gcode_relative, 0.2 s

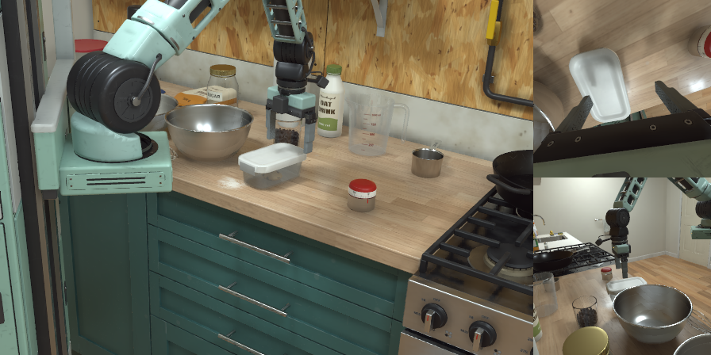R 605 244 112, 1 1 -100, 56 -83 0, 110. Camera 262 -1291 684, 17 90 -39, 98 -17 4

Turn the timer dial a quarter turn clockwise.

G91 G1 X34.6 Y-33.7 Z0.4 A0.0 B0.0 C0.0 S84.0
